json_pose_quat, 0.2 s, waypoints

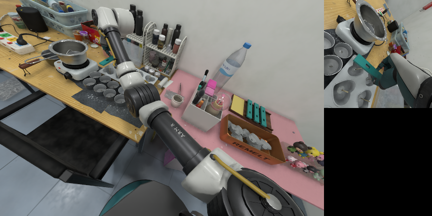R 817 -238 81, 13 -23 -96, 87 50 0, 12, tips 15 28 124, 15 65 125, 7 45 64, -10 42 58, -22 41 52. Base. Head -38 36. Camera 232 -56 429, 39 -50 -78, -57 -79 22
{"arm": {"position": [0.817, -0.238, 0.081], "rotation": [0.115, 0.497, 0.857, -0.066], "gripper": 0.012, "thumb": [0.015, 0.028, 0.124], "index": [0.015, 0.065, 0.125], "middle": [0.007, 0.045, 0.064], "ring": [-0.010, 0.042, 0.058], "little": [-0.022, 0.041, 0.052]}, "base": [0.000, 0.000, 0.000], "head": [-0.661, 0.628]}

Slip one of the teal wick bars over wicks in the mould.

{"arm": {"position": [0.818, -0.236, 0.069], "rotation": [0.117, 0.498, 0.857, -0.064], "gripper": 0.000, "thumb": [0.015, 0.035, 0.122], "index": [0.016, 0.057, 0.124], "ring": [-0.010, 0.042, 0.057], "little": [-0.021, 0.041, 0.052]}}
